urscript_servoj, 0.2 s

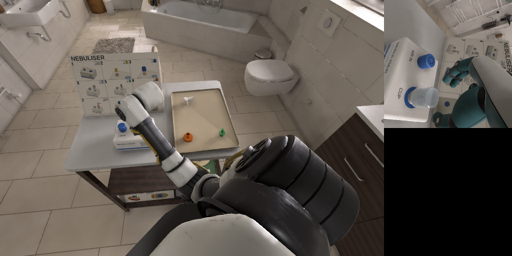R joints 18 2 110 4 -83 -37, 529 -257 171, 23 -34 -91, 86 51 3, 52, tips 15 13 124, 24 80 125, 7 80 125, -10 40 64, -21 39 59. Torso joints 455. Base. Head -47 52. Camera 43 -58 701, 42 -45 -79, -73 -68 0
servoj([0.3142, 0.0361, 1.9151, 0.0639, -1.4475, -0.6522])
rq_move(117)
set_thumb([0.015, 0.013, 0.124])
set_index([0.024, 0.080, 0.125])
set_middle([0.007, 0.080, 0.125])
set_ring([-0.010, 0.040, 0.064])
set_little([-0.021, 0.039, 0.059])
set_torso([0.455])
set_base([0.000, 0.000, 0.0000])
set_head([-0.8203, 0.9061])

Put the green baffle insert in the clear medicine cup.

servoj([0.3219, 0.0349, 1.9152, 0.0629, -1.4577, -0.6520])
set_index([0.023, 0.080, 0.125])
set_ring([-0.010, 0.040, 0.066])
set_base([0.000, 0.000, 0.0003])
